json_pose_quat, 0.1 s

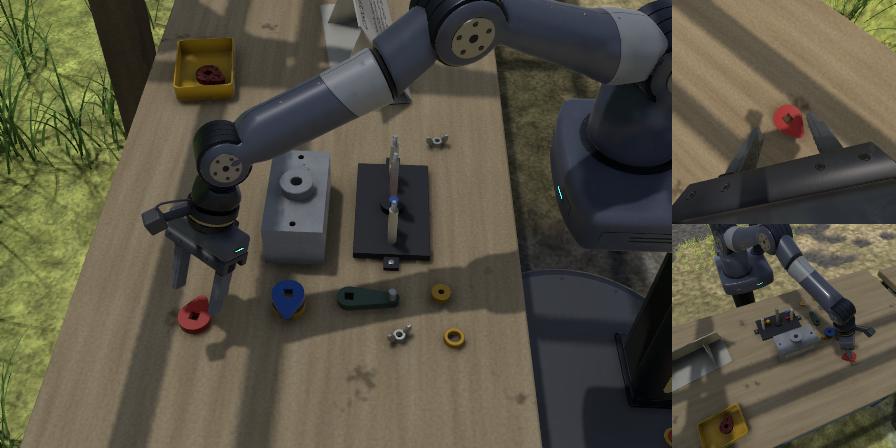R 714 311 61, 22 30 -93, 82 -58 1, 62. Base. Camera 471 964 958, 5 -66 -75, -100 -6 -1
{"arm": {"position": [0.714, 0.311, 0.061], "rotation": [0.083, -0.872, -0.452, -0.172], "gripper": 0.062}, "base": [0.000, 0.000, 0.000]}

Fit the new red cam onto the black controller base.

{"arm": {"position": [0.717, 0.311, 0.054], "rotation": [0.083, -0.870, -0.456, -0.171]}}
